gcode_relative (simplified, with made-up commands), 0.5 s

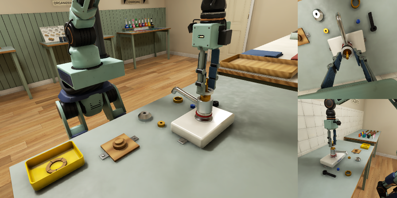R 588 154 160, 0 0 -100, 0 100 0, 46. Base. Camera 862 -307 374, -70 57 -44, 65 75 -6

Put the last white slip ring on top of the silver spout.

G91 G1 X0.1 Y0.8 Z-21.8 A0.0 B0.0 C0.0 S36.8
